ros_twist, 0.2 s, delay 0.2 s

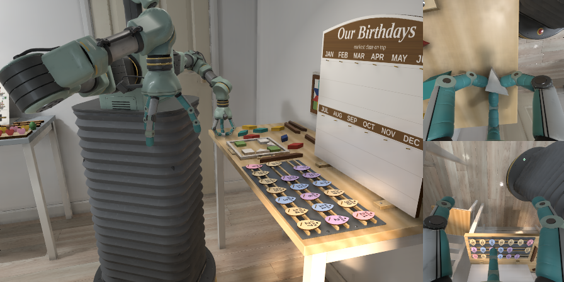R 276 -353 258, 0 0 -100, 0 100 0, 142, tips 0 -82 147, 71 41 147, -71 41 147. L 219 432 7, -1 -1 -100, -62 -78 1, 24, tips 0 21 132, 17 -10 132, -17 -10 132. Base. Camera 604 -1030 468, -28 91 -31, 96 28 -4

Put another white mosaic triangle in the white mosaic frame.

right_twist: {linear: {x: -0.002, y: 0.000, z: 0.001}, angular: {x: 0.00, y: 0.00, z: 0.00}}
right_gripper: {position: 0.142}
right_thumb: {thumb_x: 0.000, thumb_y: 0.000, thumb_z: 0.000}
right_index: {index_x: 0.000, index_y: 0.000, index_z: 0.000}
right_middle: {middle_x: 0.000, middle_y: 0.000, middle_z: 0.000}
left_twist: {linear: {x: 0.084, y: -0.121, z: 0.084}, angular: {x: 0.00, y: 0.00, z: -0.22}}
left_gripper: {position: 0.022}
left_thumb: {thumb_x: 0.000, thumb_y: 0.000, thumb_z: 0.000}
left_index: {index_x: 0.000, index_y: 0.000, index_z: 0.000}
left_middle: {middle_x: 0.000, middle_y: 0.000, middle_z: 0.000}
cmd_vel: {linear: {x: 0.000, y: 0.000}, angular: {z: 0.00}}
